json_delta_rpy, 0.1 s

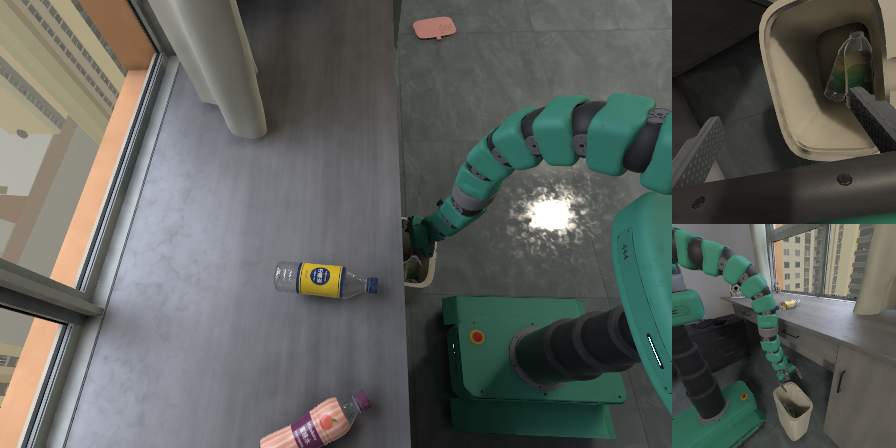R 425 -350 444, 30 -27 -92, -93 14 -34, 110. Camera 595 165 1576, 6 -43 -90, -100 -4 -5

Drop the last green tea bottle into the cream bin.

{"arm": {"position": {"x": -2.0, "y": 1.8, "z": 5.8}}}
